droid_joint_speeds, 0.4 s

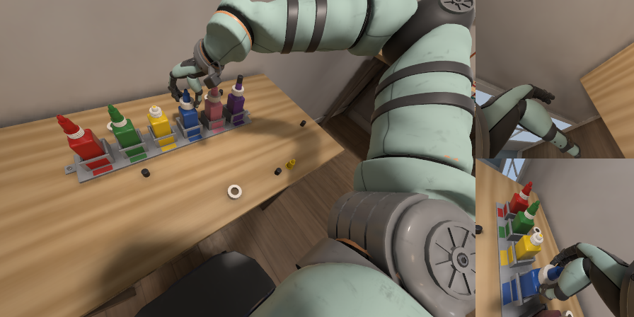R joints 126 80 -103 115 -101 49 -165, 559 -169 119, 0 0 -100, 81 59 0, 36, tips 13 15 104, 18 64 105, 4 63 105. L joints 117 115 -61 120 131 -112 87, 441 388 285, 0 0 -100, -95 -30 0, 81, tips 13 10 103, 18 -89 104, 3 -90 105. Torso joints 120. Base. Camera 215 -46 407, 38 -41 -82, -53 -83 17

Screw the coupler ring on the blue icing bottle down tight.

[0.00, 0.00, 0.00, 0.00, 0.00, 0.00, -0.01, 0.81, 0.004, 0.040, -0.011, -0.003, -0.026, -0.006, 0.000, -0.012, -0.004, 0.00, 0.00, 0.00, 0.00, 0.00, 0.00, 0.00, 0.00, 0.000, 0.000, 0.000, 0.000, 0.000, 0.000, 0.000, 0.000, 0.000, 0.000, 0.000, 0.000, 0.000]
